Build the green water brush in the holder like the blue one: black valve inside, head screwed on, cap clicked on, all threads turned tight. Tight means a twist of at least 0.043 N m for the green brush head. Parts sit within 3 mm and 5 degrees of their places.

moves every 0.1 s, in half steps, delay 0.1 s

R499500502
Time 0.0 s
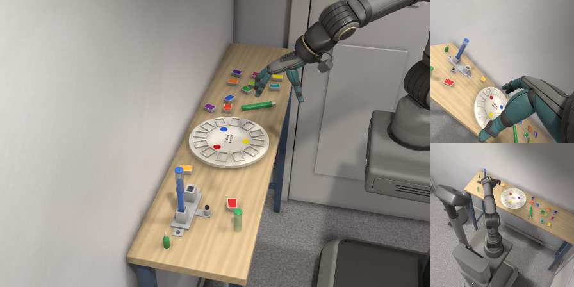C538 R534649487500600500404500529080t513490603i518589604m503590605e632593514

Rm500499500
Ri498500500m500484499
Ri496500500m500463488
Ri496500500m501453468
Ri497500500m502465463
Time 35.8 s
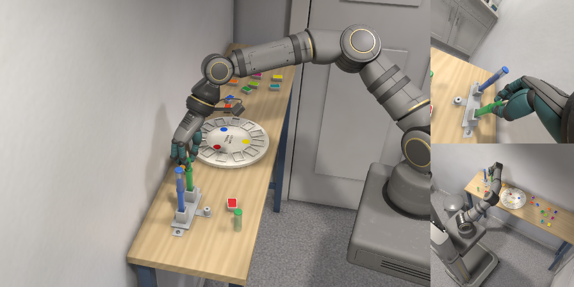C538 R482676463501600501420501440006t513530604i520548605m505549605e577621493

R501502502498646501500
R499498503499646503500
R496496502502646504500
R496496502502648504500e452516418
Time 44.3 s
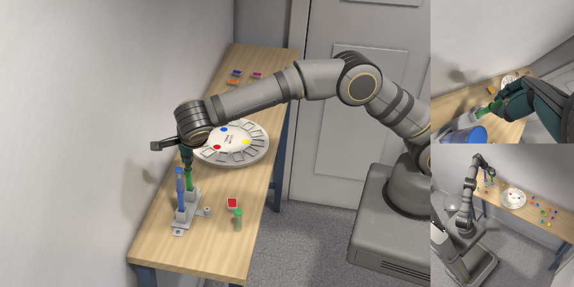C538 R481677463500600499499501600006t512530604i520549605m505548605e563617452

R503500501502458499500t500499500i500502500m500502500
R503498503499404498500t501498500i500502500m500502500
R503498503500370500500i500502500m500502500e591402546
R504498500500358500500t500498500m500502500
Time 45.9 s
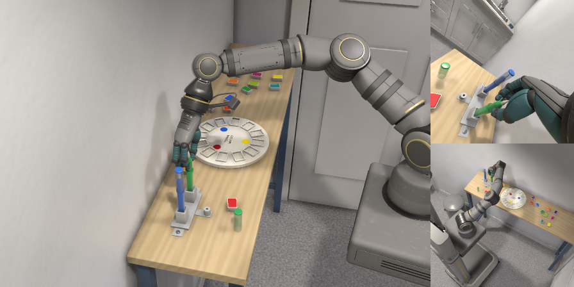C538 R482677464500600501454501411014t512526605i520552606m505553605e571629493

R503500501t501506498i500496499m500497499
Rt501512496i499494498m500495498
Rt501510497m500496498
Ri499494498
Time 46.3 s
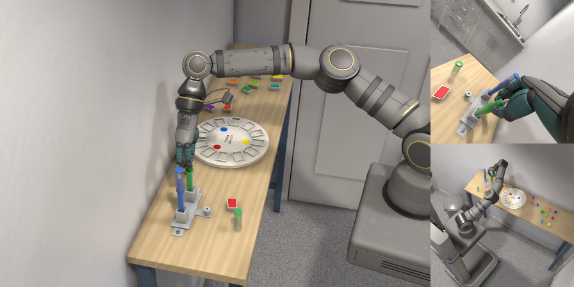C538 R482677464500600500468500405007t512529604i520550606m505549605e565634491

hold
Rt501507498m500498499
R500498500500528500500t501506498i499495498
R500498500501572502500
R502498499501614502500t501506498
R504500500501638502500i499496499
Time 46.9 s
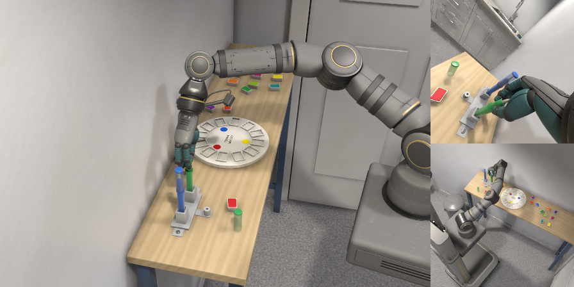C538 R481677464500600500455500411007t512529604i520549605m505549605e568631493

R504504498500644500500t502509498i499495499m500497499e569370423
R504504498500646500500t503511496i499494498m500496498
R502502499498644501500t503512496
R500498500499644503500t503510497
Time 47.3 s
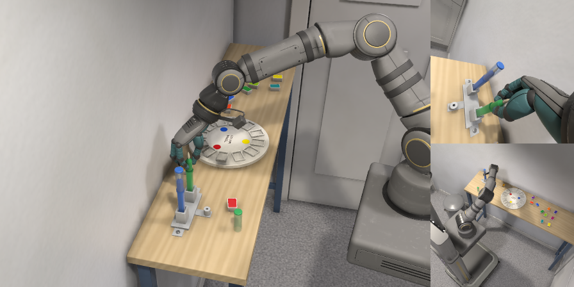C538 R482678463502600501405502469006t512529604i520549605m506549605e580611484

R498496501500642504500
R496494502502644504500t503512497i498493498
R496496502503646503500t503512496e443530429
R496496500505648502500
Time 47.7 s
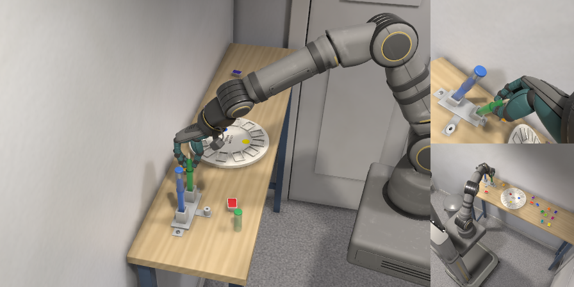C538 R482678463501600498412502548006t512530604i521549605m506549604e579603461

R496498500504648500500t503509497i498494498
R497498499504648500500t503508498m499497499
R499500498502622499500t501504499i499497499m500499500
R502502495502576499500t500501500i501500500m501500500
